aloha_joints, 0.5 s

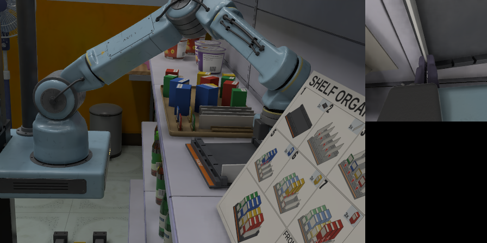R joints 8 51 -54 79 18 84 84, 539 -350 46, 0 0 -100, -10 99 0, 3. Torso joints 541. Base. Camera 251 -1193 413, 11 94 -31, 99 -10 6
[0.131, 0.898, -0.951, 1.380, 0.311, 1.471, 1.473, 0.04, 0.541, 0.000, 0.000, 0.000]

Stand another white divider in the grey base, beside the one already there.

[0.134, 0.897, -0.951, 1.375, 0.307, 1.476, 1.472, 0.22, 0.541, 0.000, 0.000, 0.000]
